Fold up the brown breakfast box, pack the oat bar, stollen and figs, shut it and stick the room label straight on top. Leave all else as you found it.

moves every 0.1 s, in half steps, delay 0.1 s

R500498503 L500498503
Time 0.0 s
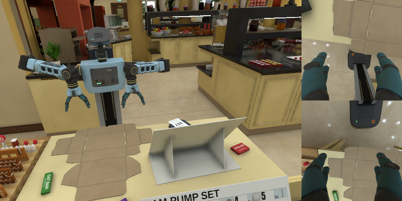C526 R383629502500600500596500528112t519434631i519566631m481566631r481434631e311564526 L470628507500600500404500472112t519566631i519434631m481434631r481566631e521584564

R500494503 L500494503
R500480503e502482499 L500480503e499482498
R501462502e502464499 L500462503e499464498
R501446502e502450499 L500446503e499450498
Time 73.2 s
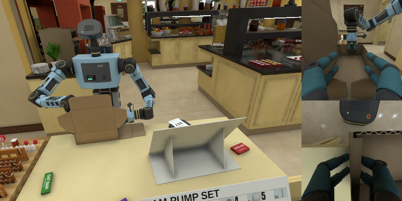C526 R385666483507600501598493517004t518489627i519510627m481510627r481490628e314621518 L439647492402507484484500599065t519541631i519459631m481459631r481540631e492645577

Rt500496500i500503500m500503500r500496500 Lr500504500
Rt500492501i500506500m500506500r500491501
Rt500491503i500510502m500509502r500490503
Rt500491503i500511503m500511503r500491503
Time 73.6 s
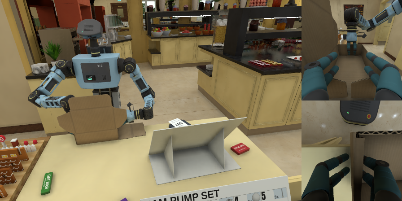C526 R384666483506600501598493517014t518485628i519515628m481515628r481486628e314621518 L439647492402507484484500599065t519541631i519459631m481459631r481540631e492645577

Rt500494502i500507502m500507502r500493502
Rt500496501
hold
hold
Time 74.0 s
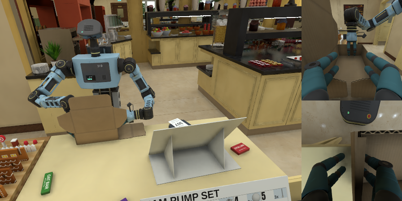C526 R384666483506600501598494517032t518476631i519524630m481525631r481476631e314621518 L439647492402507484484500599065t519541631i519459631m481460631r481540631e492645577

Rr500499500
R503502500 Lr500504500
R503502500500500503500
R504502502
R503502500500500503500
R503502500500500503500
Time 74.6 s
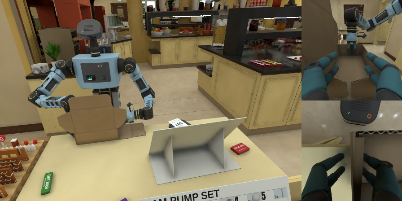C526 R384666483506600501598494517033t518475631i519525630m481525631r481475631e314621518 L439647492402507484484500599065t519541631i519459631m481460631r481540631e492645577

R503502500
R503496500500498503500
R503482500501498504500
R503458500499500506500
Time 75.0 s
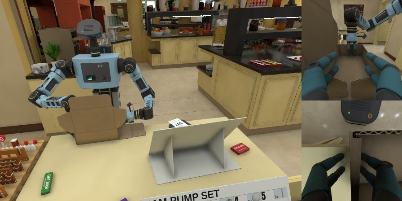C526 R384666483504600500598496517033t518475631i519525630m481525631r481475631e315621518 L439647492402507484484500599065t519541631i519459631m481460631r481540631e492645577

R503424500499500506500e506464474
R502404496498500511500e507436458
R500402490498500518500e515416448 Lm500496500
R499422488498500521500e521420454
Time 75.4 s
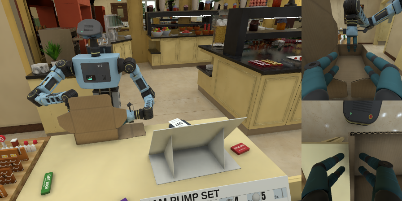C526 R385656483501600499598499518033t518475631i519525630m481525631r481475631e316616514 L439647492402507484484500599065t519541631i519459631m481460631r481541631e492645577

R499452491e514444471
Re508474487
hold
hold
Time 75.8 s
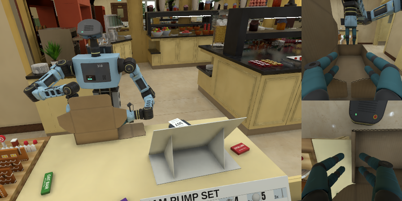C526 R384646482492600498598509518033t518475631i519525631m481525631r481475631e318606508 L439647492402507484484500599065t519541631i519459631m481460631r481541631e492645577

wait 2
Rt500504500i500496500m500496500r500504500
Re499492498
R502502499t500505500m500496500r500504500
Rt500504500i500496500m500496500r500504500
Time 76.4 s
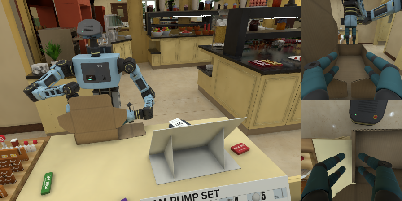C526 R384646481491600498598509518028t518478631i519522630m481522631r481478631e319605508 L439647492402507484484500599065t519541631i519459631m481459631r481541631e492645577

Rt500504500m500496500r500504500
R500500500t500504500i500497500m500496500r500504500
Rt500504500i500496500m500496500r500504500
Rt500504500m500496500r500504500
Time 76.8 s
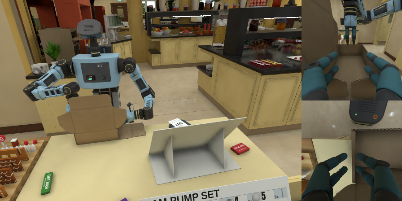C526 R384646481491600498598509518019t518483631i519519630m481518631r481482631e318605507 L439647492402507484484500599065t519541631i519459631m481459631r481541631e492645577

Rt500504500i500497500m500496500r500504500
Rt500504500i500497500m500496500r500504500
Rt500504500i500497500m500496500r500504500
Rt500504500i500497500m500496500r500504500
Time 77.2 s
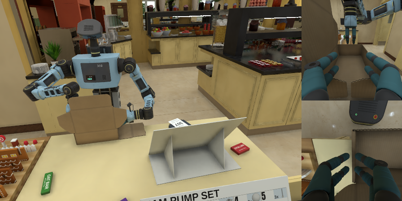C526 R384646481492600498598509518011t518488631i519515630m481513631r481487631e318605507 L439647492402507484484500599065t519541631i519459631m481459631r481541631e492645577

Rt500504500i500497500m500496500r500504500
Rt500505500i500497500m500496500r500504500
Ri500497500m500496500r500504500
Ri500502500m500496500r500504500
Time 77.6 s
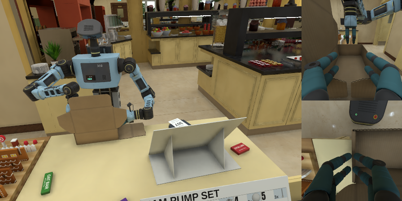C526 R384646481492600498598509518002t518493631i519511630m481509631r481491631e318605507 L439647492402507484484500599065t519541631i519459631m481459631r481541631e492645577

Ri500499499m500498499r500502499
Rt500508496i500488495m500488494r500512494e498488497
Rt500515491i500476488m500477486r500523486
R500502500t500518490i500473485m500473483r500527483e497480495
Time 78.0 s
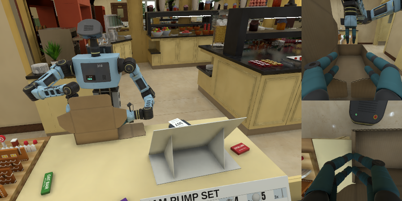C526 R384646481491600498598509518000t518497630i519509629m481506630r481494630e318604507 L439647492402507484484500599065t519541631i519459631m481459631r481541631e492645577

Rt500510494i500483491m500483490r500517490e495482496
Rt500504498i500494497m500493496r500507496
Rt500499500i500501500m500500499r500501499e498484497
Rr500501499
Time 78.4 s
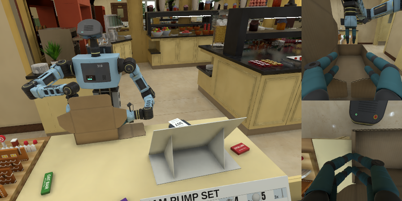C526 R384646481491600498598509518000t518497630i519509629m481506630r481494630e318601507 L439647492402507484484500599065t519541631i519459631m481459631r481541631e492645577

R500504500
R500510500
R500518500t500507496i500488495m500488494r500512494
R500524500t500515491i500476486m500477485r500523485
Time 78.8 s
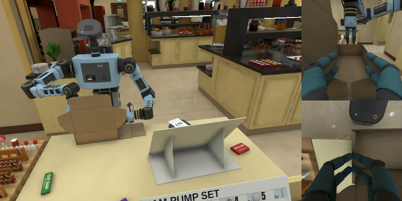C526 R384647481492600498598509518000t518496630i519510630m481507630r481494630e317600507 L439647492402507484484500599065t519541631i519459631m481459631r481541631e492645577

R500530500t500517490i500474484m500474483r500525483
R497536500t500510494i500484491m500484491r500516490
R496538498t500508496i500487493m500487494r500514492
Rt500497502i500503502m500509503r500497502 Lr500505500
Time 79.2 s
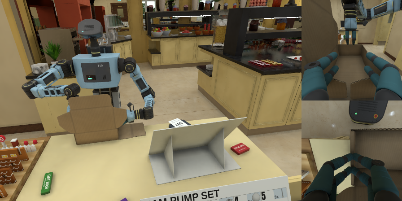C526 R385648482492600498598508518000t518497628i519508629m481505627r481495629e317601507 L439647492402507484484500599065t519541631i519459631m481459631r481539631e492645577

R496536498t500497503i500501502r500499502
Ri500505502 Lm500498500r500506500
Rm500509504r500503501
Rt500497504m500509504r500503500
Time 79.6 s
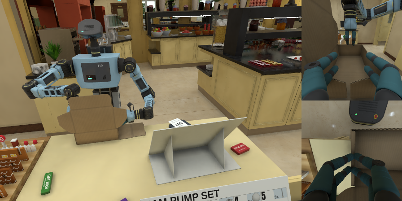C526 R385649482492600498598509518000t518499627i519512631m481507627r481492631e317601507 L439647493402507484484500599065t519541631i519459631m481458631r481539631e492645577

Rm500509504r500500499 Lr500506500
Rt500497502i500491497m500501502r500509496 Lm500499500
Rr500509496 Lr500507500
R501502494m500500502 L501502494500500500500
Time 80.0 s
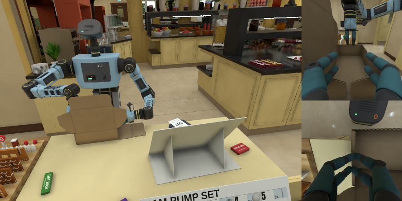C526 R384649482492600498598508518000t518499627i519512631m481507627r481495630e317601507 L439647492402507484484500599065t519541631i519459631m481459631r481540631e492645577

R498502494
R498502494500500500500 Lr500506499
L499504498
Rt500499501i500494498m500499500r500508497
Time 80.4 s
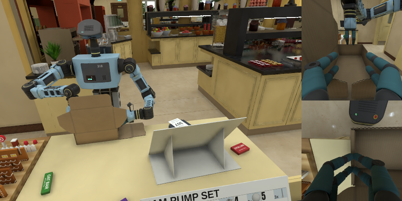C526 R385648481492600499598509518000t519497628i519510630m481508629r481496630e317601507 L439647492402508484484500599065t519541631i519459631m481459631r481544631e492645577

Rt500501500m500498499 Lr500502499
Rm500497499 L495506496t500495500i500509500m500504500r500492500
L488508486501496502500r500488500
L489502481t500495500i500505499m500505499
L501486484t500495500i500504500m500505500r500495500
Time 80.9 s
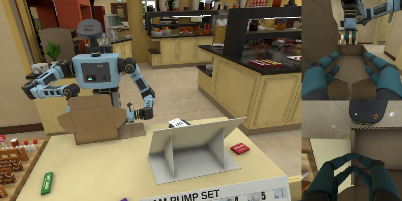C526 R384648481492600499598509518000t519496629i519509630m481509629r481497630e317601507 L439647491402507484484500599056t519537631i519465632m481462631r481539631e492645576

R506500501500500497500 L528474495t500499500i500501500m500501500r500499500
R521488502501500494500 L569474508498498501500t500494499i500510498m500508499r500492499
R548482506501500487500 L597486520494498499500t500488498i500520495m500519496r500481496
R582494509503500481500t500503499i500494497m500495498r500508496 L605500532484500494500t500498500i500499500m500502500r500498500
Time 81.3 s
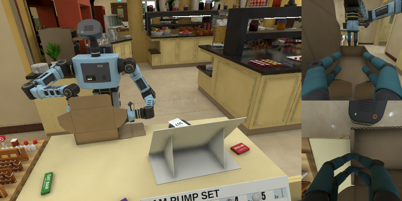C526 R385648481493600499598507518000t519496629i519509630m481510629r481497630e318601507 L442644490402507482482500598048t519533631i519469631m481467631r481533631e494645576

R597522510503500476500i500493497r500508496 L594510537473502489500m500496501
R582566509503500481500t500504499i500492497m500493498r500509496 L575518538463504485500i500490502
R551596506501500487500t500505498i500491496m500492497r500511495 L562522537459504483500
R522608504500500493500t500506497i500490495m500490496r500512494 L552526537457504481500
